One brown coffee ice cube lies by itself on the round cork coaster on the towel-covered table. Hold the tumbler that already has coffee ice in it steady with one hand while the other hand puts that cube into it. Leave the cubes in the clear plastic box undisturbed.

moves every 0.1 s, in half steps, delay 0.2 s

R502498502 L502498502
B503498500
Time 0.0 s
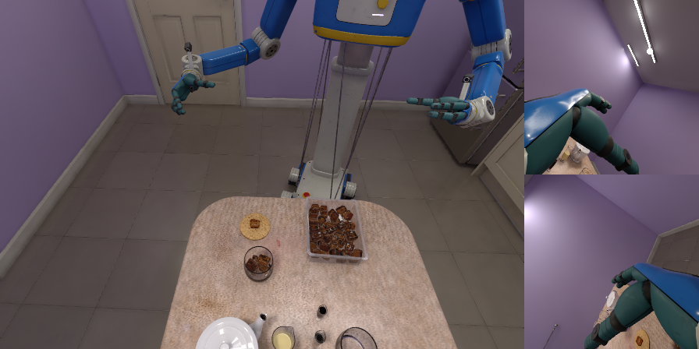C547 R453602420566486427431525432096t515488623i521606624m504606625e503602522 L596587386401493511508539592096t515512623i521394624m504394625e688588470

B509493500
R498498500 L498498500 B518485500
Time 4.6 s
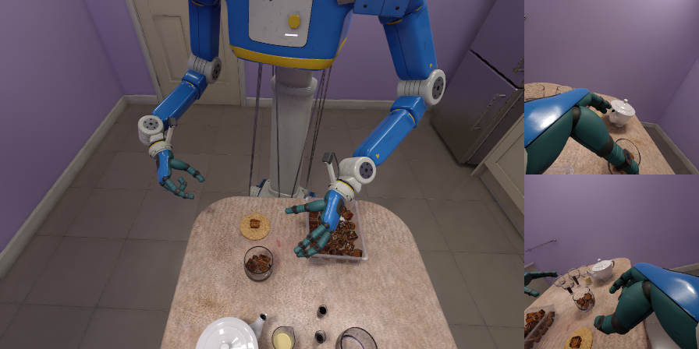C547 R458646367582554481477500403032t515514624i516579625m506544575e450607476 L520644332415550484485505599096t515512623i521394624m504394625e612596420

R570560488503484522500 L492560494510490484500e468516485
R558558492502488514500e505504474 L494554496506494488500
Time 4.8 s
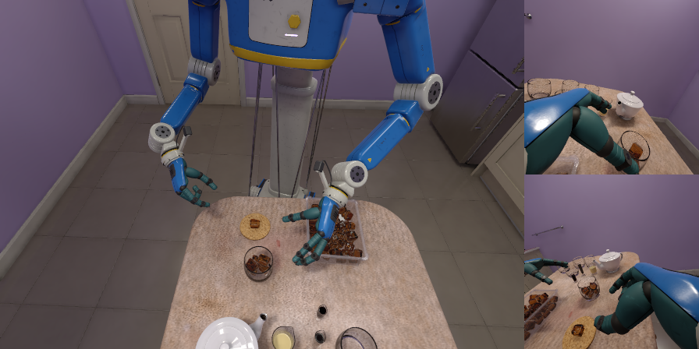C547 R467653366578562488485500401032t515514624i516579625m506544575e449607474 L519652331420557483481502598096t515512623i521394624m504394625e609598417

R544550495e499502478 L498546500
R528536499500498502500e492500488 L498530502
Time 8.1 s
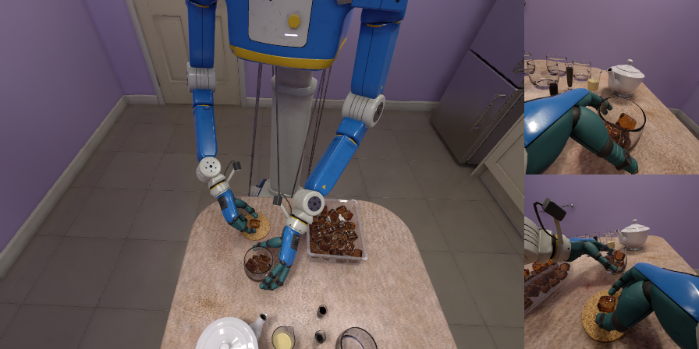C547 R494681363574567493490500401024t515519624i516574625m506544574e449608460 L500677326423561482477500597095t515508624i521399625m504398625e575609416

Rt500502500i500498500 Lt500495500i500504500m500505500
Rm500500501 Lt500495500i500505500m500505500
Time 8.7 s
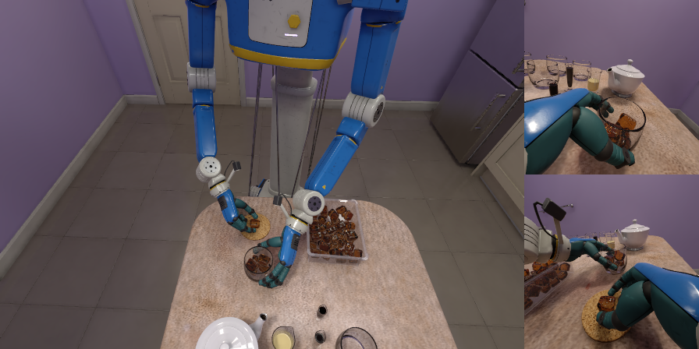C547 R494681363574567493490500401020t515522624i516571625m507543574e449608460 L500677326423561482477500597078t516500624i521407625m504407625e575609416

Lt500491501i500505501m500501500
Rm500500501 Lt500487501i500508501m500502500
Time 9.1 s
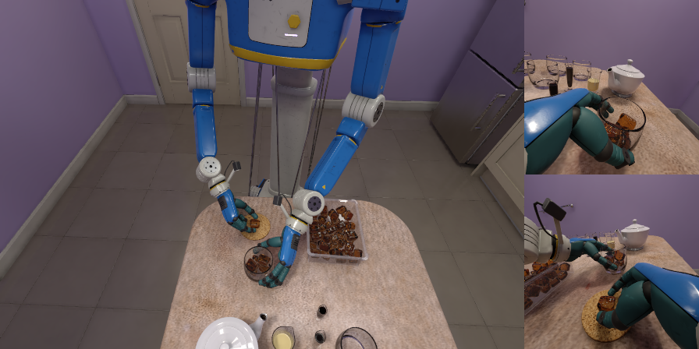C547 R494681363574567493490500401021t515522624i516572625m506543574e449608460 L500677326423561482477500597077t515499624i521407626m504407625e575609416

hold
hold
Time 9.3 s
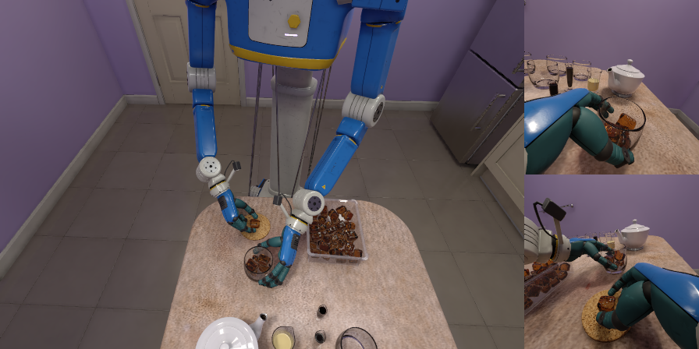C547 R494681363574567493490500401021t515522624i516572625m506543574e449608460 L500677326423561482477500597077t515499624i521407626m504407625e575609416

Rt500505500i500497500
hold
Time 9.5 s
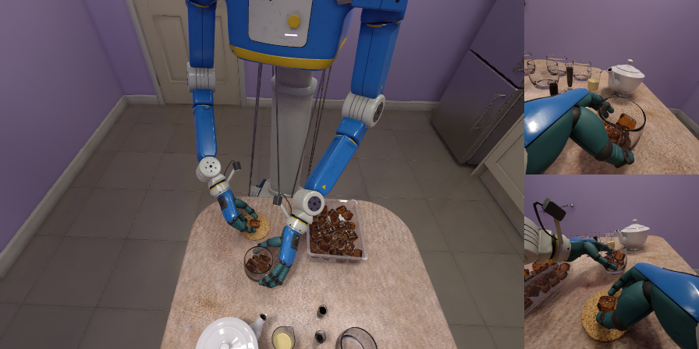C547 R494681363574567493490500401021t515521624i516572625m506543574e449608460 L500677326423561482477500597077t515499624i521407626m504407625e575609416

Ri500497500
Rt500504500i500497500
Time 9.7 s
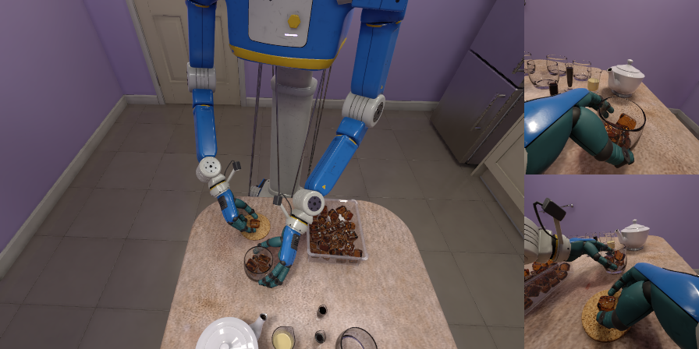C547 R494681363574567493490500401017t515525624i516571625m506543574e449608460 L500677326423561482477500597077t515499624i521407626m504407625e575609416

Rt500504500i500497500
Ri500497500
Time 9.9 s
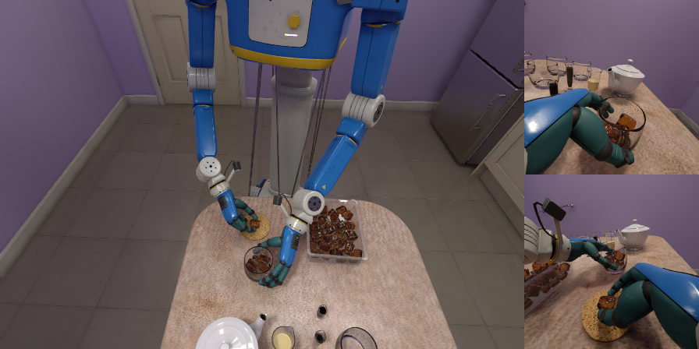C547 R494681363574567493490500401015t515527624i516569625m506543574e449608460 L500677326423561482477500597077t515499624i521407626m504407625e575609416

Rt500504500i500497500
Rt500499500i500501500
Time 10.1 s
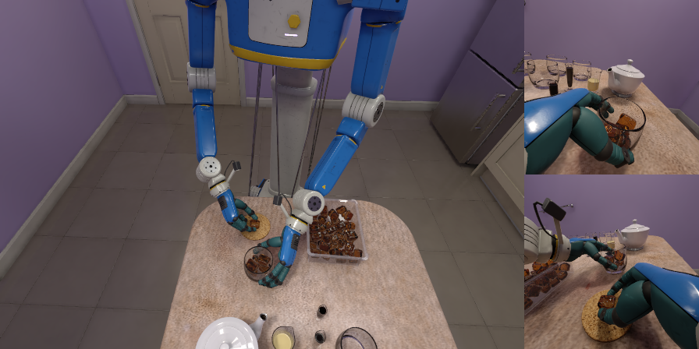C547 R494681363574567493490500401012t515529624i516568625m506543574e449608460 L500677326423561482477500597077t515499624i521407626m504407625e575609416

Rt500502499i500498499m500500498
Rm500500497
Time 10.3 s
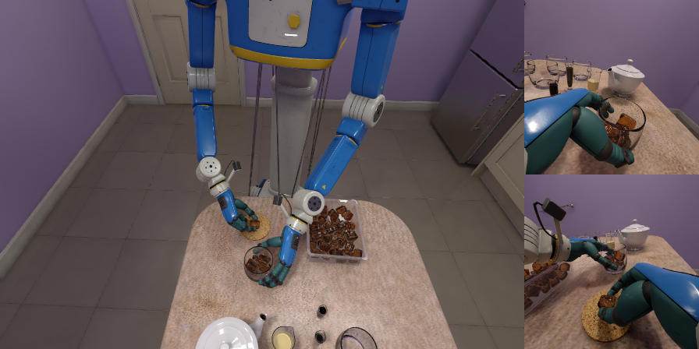C547 R494681363574567493490500401011t515529625i516568625m506543574e449608460 L500677326423561482477500597077t515499624i521407626m504407625e575609416

R500490502i500497500
R500474500t500503500m500500497
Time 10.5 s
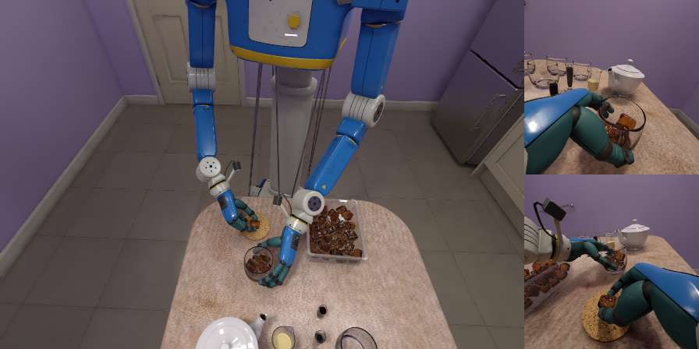C547 R494681363574567493490500401011t515529624i516567625m506544573e449608460 L500677326423561482477500597077t515499624i521407626m504407625e575609416

R502456498
R502444496500502500500
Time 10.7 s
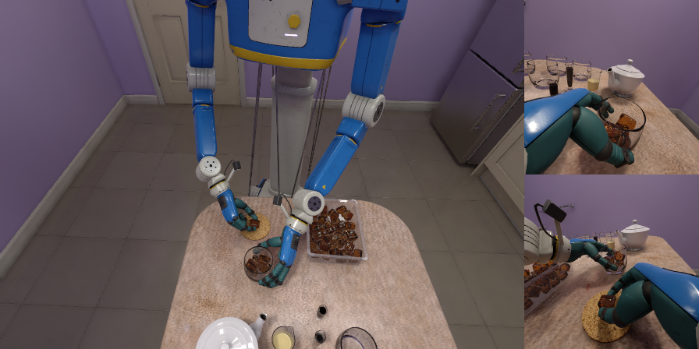C547 R494679363574567493490500401011t515529624i516568625m506543571e448608461 L500677326423561482477500597077t515499624i521407626m504407625e575609416

R504434490502504502500
R507424480500508502500
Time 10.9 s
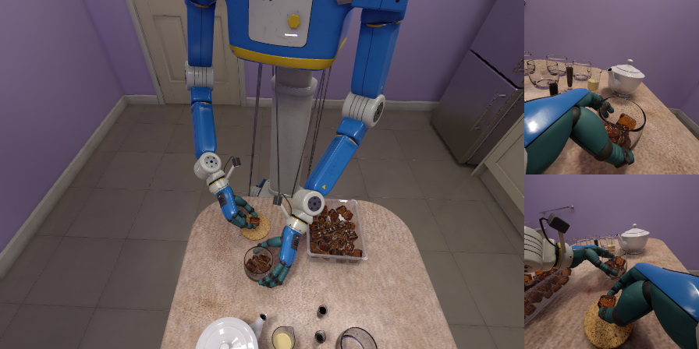C547 R494673362574567492489500401011t515530624i516568626m506544570e446608464 L500677326423561482477500597077t515499624i521407626m504407625e575609416

R507424464500510502500
R507430444500512502500e509502474
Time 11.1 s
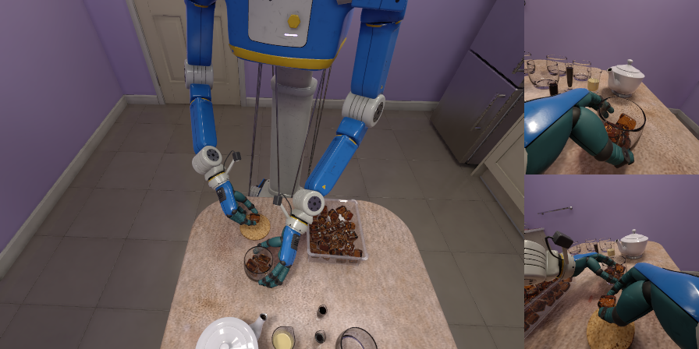C547 R494664359573568490486500401011t515530624i516568626m506544570e447608466 L500677326423561482477500597077t515499624i521407626m504407625e575609416

R512444426500512504500e490500444
R514462414500512504500e484496422
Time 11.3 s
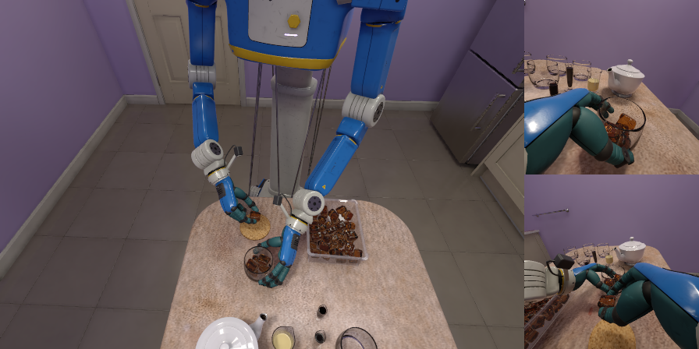C547 R495657352571569487482500402011t515530624i516568626m506544570e449608464 L500677326423561482477500597077t515499624i521407626m504407625e575609416

R514482410502512502500e490492412
R514500414502510502500e500488412
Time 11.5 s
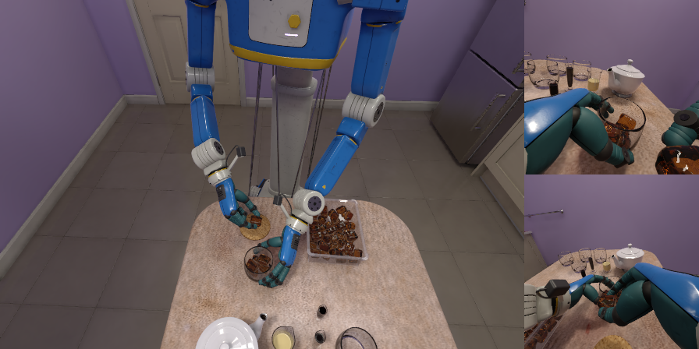C547 R496654345570570485479500402011t515530624i516568626m506544570e447608456 L500677326423561482477500597077t515499624i521407626m504407625e575609416

R512516426500508502500e512488422
R509530444e516488436
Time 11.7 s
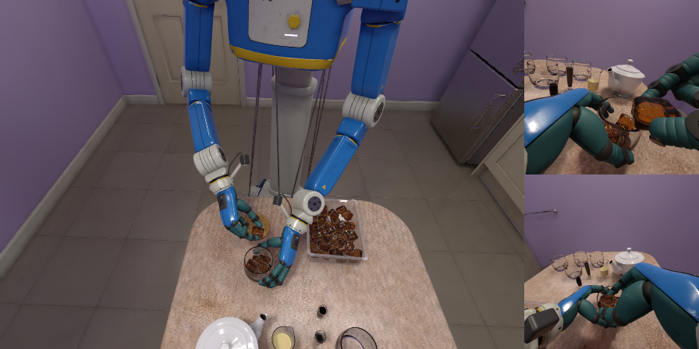C547 R498654335569570483475501403011t515530624i516568626m506544570e446606446 L500677326423561482477500597077t515499624i521407626m504407625e575609416

R505538464e511488448
R503540480500502502500e507488460
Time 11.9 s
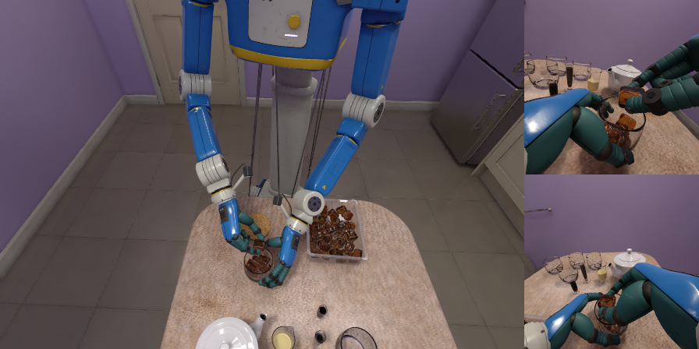C547 R499658329569570482473501404011t515530624i516568626m506544570e448605439 L500677326423561482477500597077t515499624i521407626m504407625e575609416

R500534492 Lt502488500i499508500
R500526498
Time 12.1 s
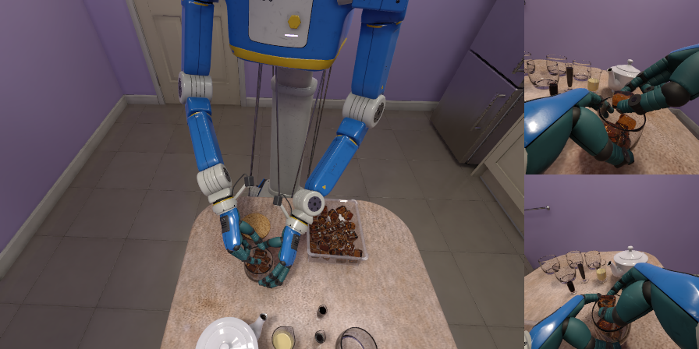C547 R499662326568571481473501404011t515530624i516568626m506544570e449604434 L500677326423561482477500597077t515499624i521407626m504407625e575609416

R500516500
R500506502
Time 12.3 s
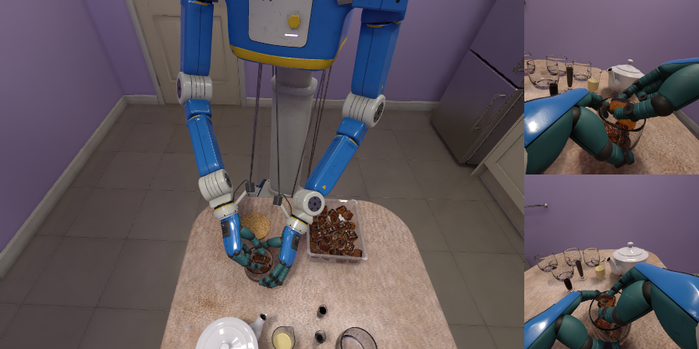C547 R499666326568571481473501404011t515530624i516568626m506544570e449603432 L500677326423562482477500597077t516499624i521407625m504407625e575609416

hold
hold
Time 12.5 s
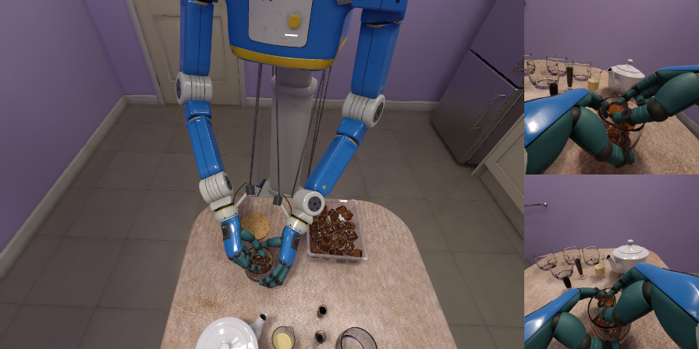C547 R499667325568571481472501404011t515530624i516568626m506544570e449603432 L500677326423562482477500597077t516499624i521407625m504407625e575609416

hold
Rt500501500i500499500
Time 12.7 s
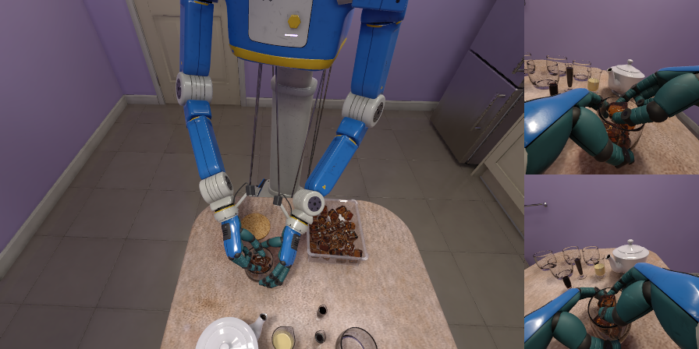C547 R499667325568571481472501404011t515530624i516568626m506544570e449603432 L500677326423562482477500597077t516499624i521407625m504407625e575609416

Rt500499500i500501500
Rt500497500i500503500
Rt500496500i500504500
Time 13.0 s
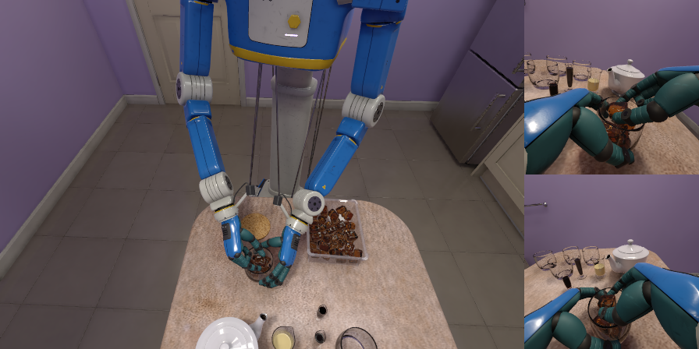C547 R499667325568571481472501404011t515529625i516568626m506544570e449603432 L500677326423562482477500597077t516499624i521407625m504407625e575609416

Rt500497500i500503500
Rt500497500i499500500m500500501 Lt500488501i500508501
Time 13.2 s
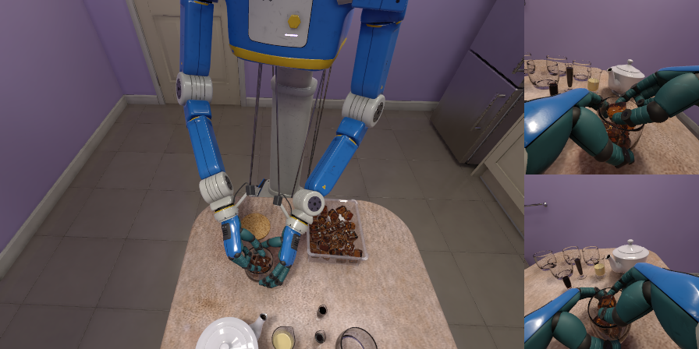C547 R499667325568571481472501404014t515527625i516570626m506544570e449603432 L500677326423562482477500597077t516499624i521407625m504407625e575609416

Ri500499500
R500494502t500498500
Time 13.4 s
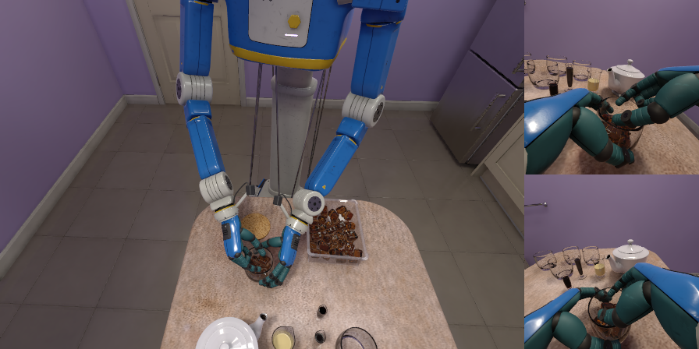C547 R499667326568571481472501404016t515526625i516571626m506543570e449603432 L500677326423561482477500597077t516499624i521407625m504407625e575609416

R494476504
R484452506m500500502
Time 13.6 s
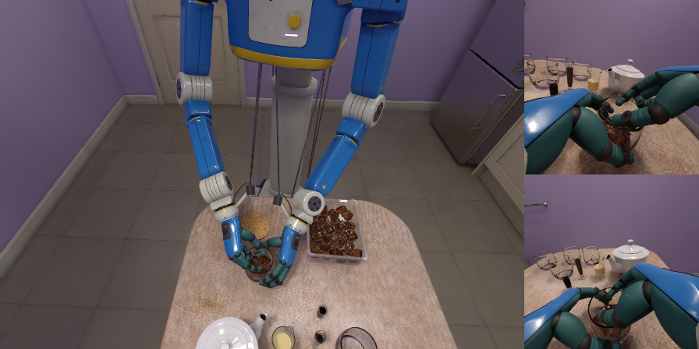C547 R499666326568571481472501404017t515524625i516570626m506543571e449603432 L500677326423561482477500597077t515499624i521407625m504407625e575609416

R470430511
R458414515m500500502
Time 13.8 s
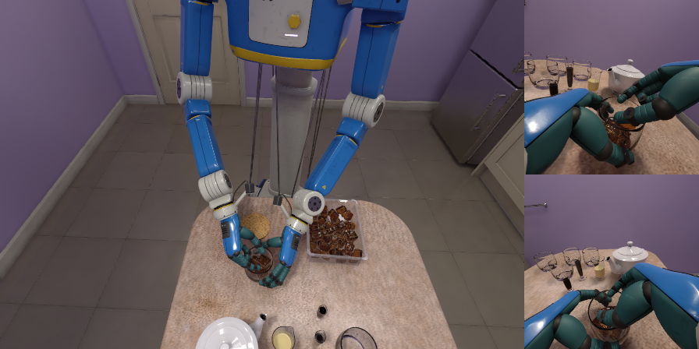C547 R498662326568571481472501404018t515524625i516570626m506543571e448604434 L500677326423561482477500597077t515499624i521407625m504407625e575609416

R450414517i499500500m500500502
R448418515
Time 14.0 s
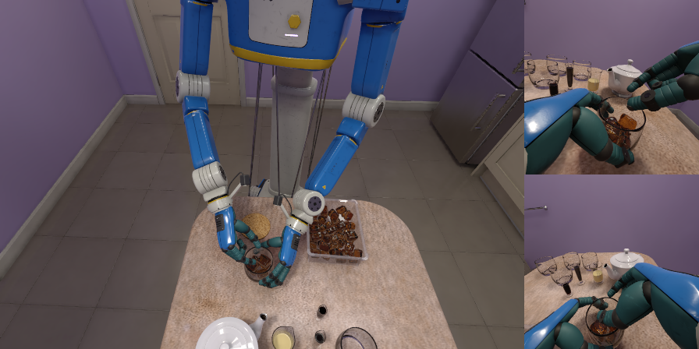C547 R493654327568571481472501404018t515524625i516570626m506543573e445604439 L500677326423561482477500597077t515499624i521407625m504407625e575609416

R456434515
R466450511
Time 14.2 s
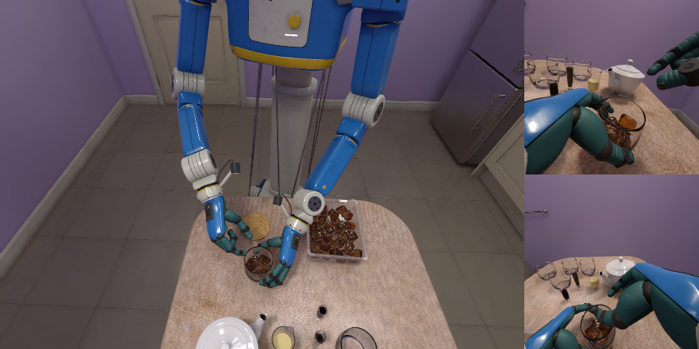C547 R488645329568571481472501404018t515524625i515570626m506543574e440604442 L500677326423561482477500597077t515499624i521407625m504407625e575609416

R482472508
R494486504
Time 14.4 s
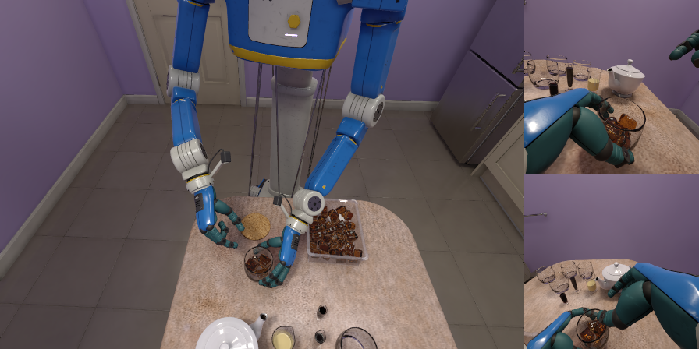C547 R484640330568571481472501404018t515524625i515570626m506543574e437603443 L500677326423561482477500597077t515499624i521407625m504407625e575609416

hold
hold
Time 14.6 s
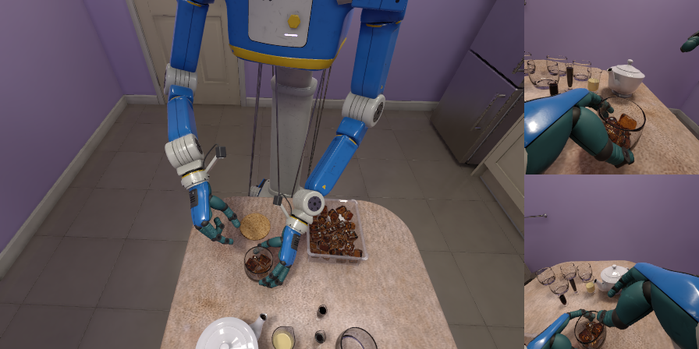C547 R483638330568571481472501404018t515524625i515570626m506543574e436603444 L500677326423561482477500597077t515499624i521407625m504407625e575609416

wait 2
Rt500492500i500508500 Lt500493500i500504500m500502500
Lt500499500i500501500m500501500
Lt500502500i500498500m500498500
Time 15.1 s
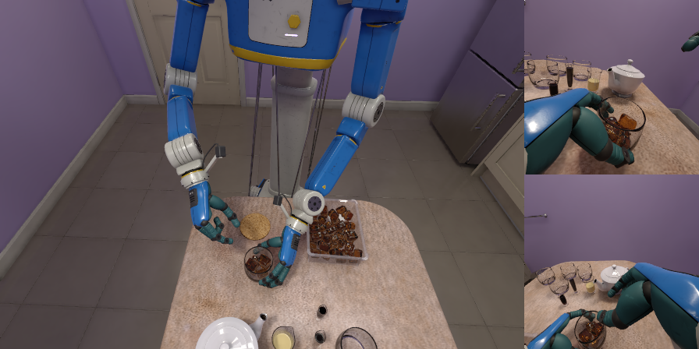C547 R483638330568571481472501404019t515523625i515572626m506543574e436603444 L500677326423561482477500597077t515499624i521407625m504407625e575609416

Lt500504500i500496500m500496500
Lt500509500i500491500m500490500
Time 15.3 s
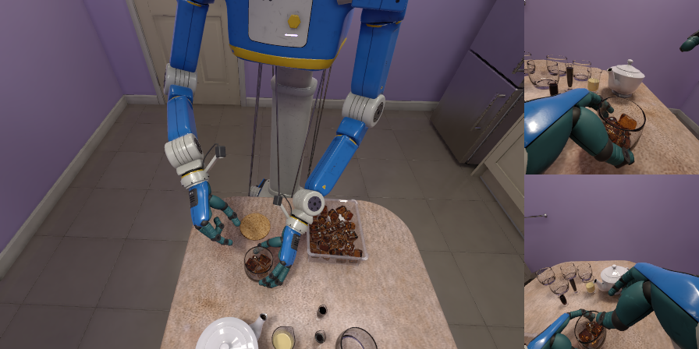C547 R483638330568571481472501404027t515518625i515577626m506543574e436603444 L500677326423561482477500597078t515500624i521406625m504407625e575609416

Lt500510499i500494500m500490500
Lt500507499i500494499
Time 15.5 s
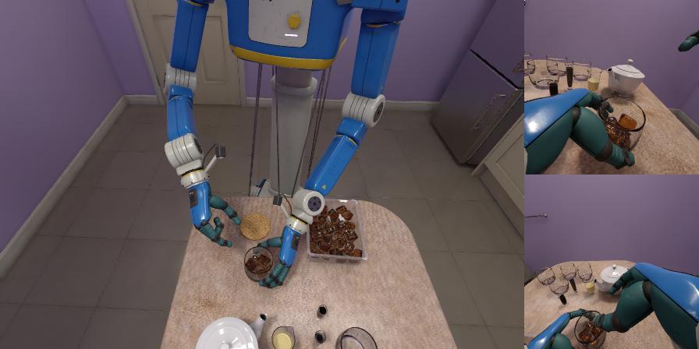C547 R483638330568571481472501404029t515516625i515578626m506543574e436603444 L500677326423561482477500597083t515502624i521404625m504404625e575609416

hold
hold
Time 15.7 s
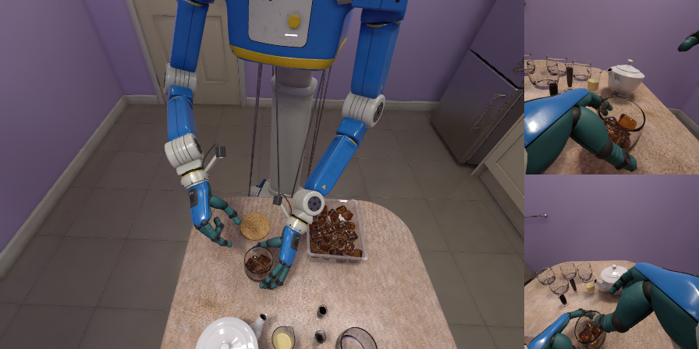C547 R483638330568571481472501404029t515516625i515578626m506543574e436603444 L500677326423561482477500597096t515509624i521398625m504397625e575609416

hold
hold
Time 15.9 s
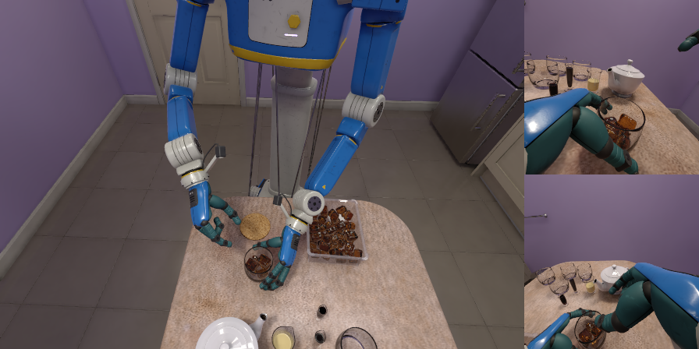C547 R483638330568571481472501404029t515516625i515578626m506543574e436603444 L500677326423561482477500597096t515511623i521396625m504396625e575609416

hold
L506492502
L518482504
L532472509
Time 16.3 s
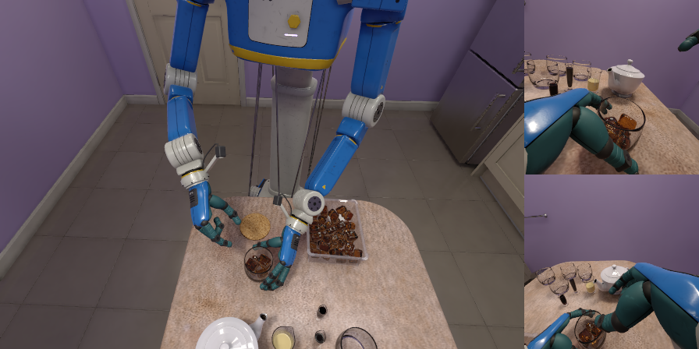C547 R483638330568571481472501404029t515516625i515578626m506543574e436603444 L500677326423561482477500597096t515511623i521396624m504396625e576609416

L544462511
L552452513
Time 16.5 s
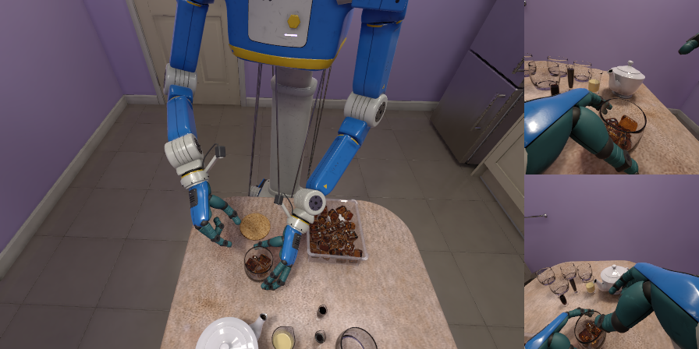C547 R483638330568571481472501404029t515516625i515578626m506543574e436603444 L503674327423562482477500597096t515511623i521396624m504396625e581608416

L556444515
L556442517
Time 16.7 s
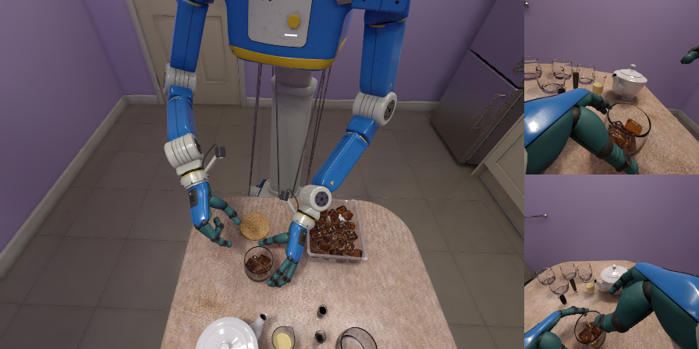C547 R483638330568571481472501404029t515516625i515578626m506543574e436603444 L507671327423562482477500597096t515511623i521396624m504396625e590606417

R500498502 L552442515
L540448511
